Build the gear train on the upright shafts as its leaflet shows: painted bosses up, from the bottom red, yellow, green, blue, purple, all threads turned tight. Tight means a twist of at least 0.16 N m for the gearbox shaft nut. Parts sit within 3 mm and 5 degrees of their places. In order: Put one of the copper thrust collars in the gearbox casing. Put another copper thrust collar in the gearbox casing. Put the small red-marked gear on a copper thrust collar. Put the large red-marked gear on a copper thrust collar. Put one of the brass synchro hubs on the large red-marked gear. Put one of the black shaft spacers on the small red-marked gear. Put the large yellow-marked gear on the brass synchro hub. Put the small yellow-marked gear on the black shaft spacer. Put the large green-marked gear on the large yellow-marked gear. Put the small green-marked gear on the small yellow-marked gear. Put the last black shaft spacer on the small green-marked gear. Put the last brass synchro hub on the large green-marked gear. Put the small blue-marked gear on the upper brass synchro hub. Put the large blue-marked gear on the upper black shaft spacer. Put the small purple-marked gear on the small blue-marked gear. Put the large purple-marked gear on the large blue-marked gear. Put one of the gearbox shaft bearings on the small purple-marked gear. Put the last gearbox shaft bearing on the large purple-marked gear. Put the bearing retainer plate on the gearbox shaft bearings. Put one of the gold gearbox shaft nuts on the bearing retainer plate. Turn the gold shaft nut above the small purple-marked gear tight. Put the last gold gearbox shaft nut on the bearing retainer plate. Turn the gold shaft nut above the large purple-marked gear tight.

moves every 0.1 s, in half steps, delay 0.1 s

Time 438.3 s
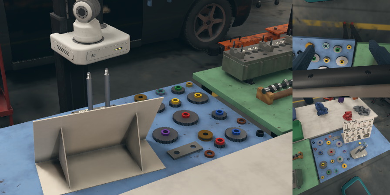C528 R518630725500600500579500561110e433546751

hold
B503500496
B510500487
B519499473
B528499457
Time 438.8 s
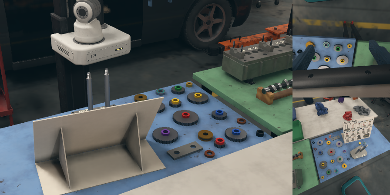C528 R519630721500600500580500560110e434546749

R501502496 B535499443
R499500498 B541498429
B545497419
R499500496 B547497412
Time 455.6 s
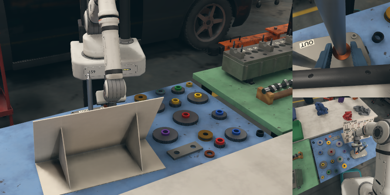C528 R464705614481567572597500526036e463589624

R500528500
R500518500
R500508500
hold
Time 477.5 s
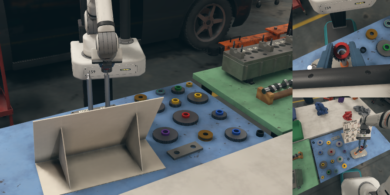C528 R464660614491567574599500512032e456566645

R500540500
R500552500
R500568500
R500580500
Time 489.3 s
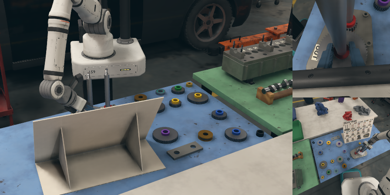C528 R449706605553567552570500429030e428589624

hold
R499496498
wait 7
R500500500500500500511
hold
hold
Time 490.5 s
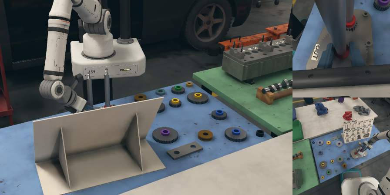C528 R449706604553567552570500429030e428589624

hold
hold
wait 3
R494496496
R488490489
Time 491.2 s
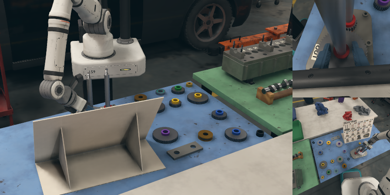C528 R449706604553567552570500429041e428589624

R485484482
R484482474500504500500
R491480461500506500500
R500480451500508500500
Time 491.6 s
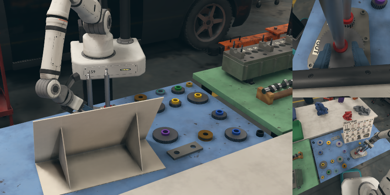C528 R446704600553567551569500428041e427589625

R516482448500512500500
R530482452500514500532
R546484461500516500500
R563484468500520500500
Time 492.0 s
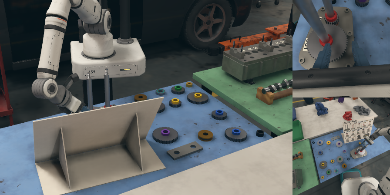C528 R448700591557567548564500423041e428591623

R580482474499522498500
R595482482499524498500
R611484491500524500500
R620486498500524500500
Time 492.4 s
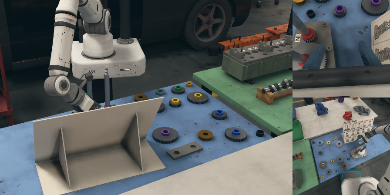C528 R466696584564567537550500413073e436587624

R623488501497524499500
R623490506499524498500
R623494508500522500500
R623500508500520500500
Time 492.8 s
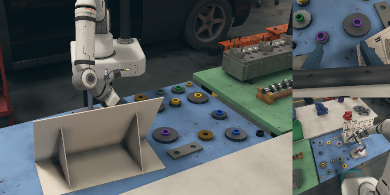C528 R493693584570567525534500406073e449582628

R623504506499520498500
R621508502499520498500
R623514500498520501500
R621522496498518501500
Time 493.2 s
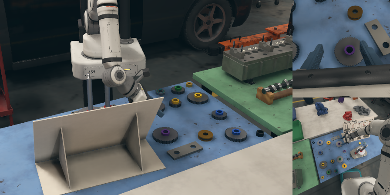C528 R520694586573567515519500402073e463580631

R618530491499516498500
R611538485499516498500
R594542484500514500500
R571540486500512500500
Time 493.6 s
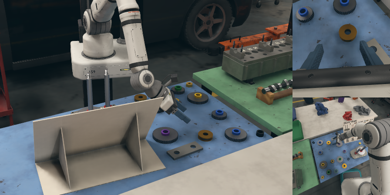C528 R545701584574567505507500400073e479586631

R547536488497508499500
R529530492497504499500
R513516495
R502504499500502500500
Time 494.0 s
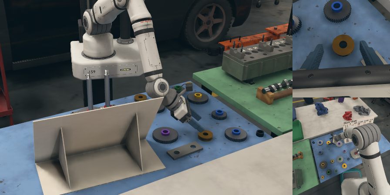C528 R557708582574567500501500400073e487594630

hold
hold
R512520498
R524538496
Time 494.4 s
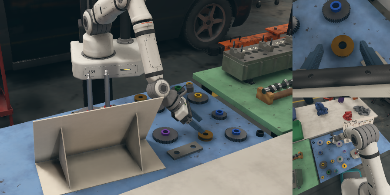C528 R557709581574567500500500400073e487594630

R525542498
R518536498
R513528500
R511520500
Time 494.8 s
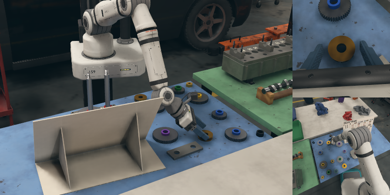C528 R562716581574567500500500400073e491602627

R506508500
hold
hold
R498500501500498500466
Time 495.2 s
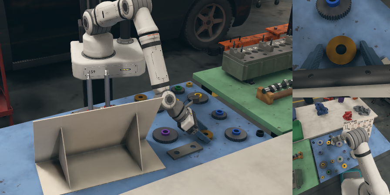C528 R564720581574567500500500400073e492604627

hold
R500500500
hold
hold
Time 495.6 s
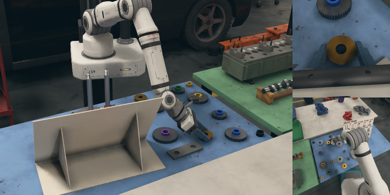C528 R564720581574567501501500400054e492604626

hold
hold
hold
R496482499
R488462502
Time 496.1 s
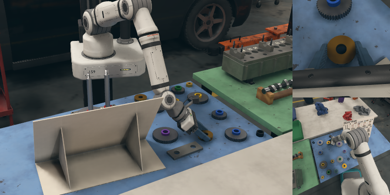C528 R563720581574567501501500400053e492604626

R464438506
R438426511
R416424514500498500500
R403426519
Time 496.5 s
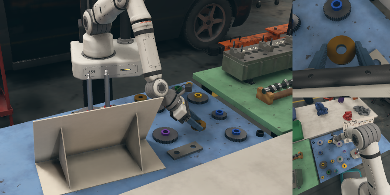C528 R554707582574567500501499400053e486593630

R395428522
R393430522502498499500
R393430520
R393430520
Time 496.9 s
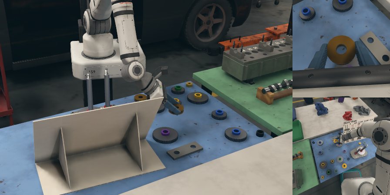C528 R534693586574567501502500400053e471578636

R393430522500498500500
R393430520
R395428520
R395428520
